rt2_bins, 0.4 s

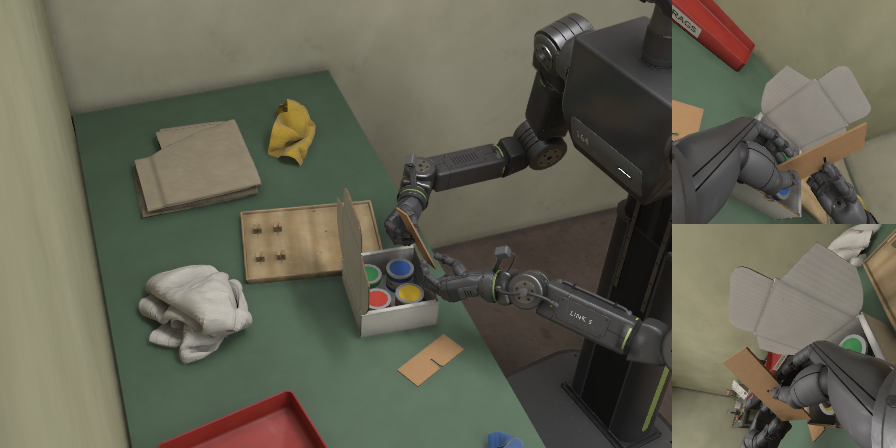R 431 -151 167, 11 97 22, 94 -3 -35, 0, tips 13 35 104, 20 46 105, 6 46 105, -8 33 49, -18 34 44. L 423 -88 144, 2 -100 -7, -94 -5 34, 16, tips 12 -25 105, 20 -53 105, 5 -54 105, -8 -35 50, -19 -34 45. Base. Camera 1160 945 1371, -34 -66 -67, -89 46 0

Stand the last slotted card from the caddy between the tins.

0 128 128 128 128 128 128 255 128 128 128 128 128 128 128 128 128 127 129 126 128 129 127 129 132 130 128 128 128 177 128 132 128 128 124 128 128 124 128 128 128 130 129 130 131 128 128 128
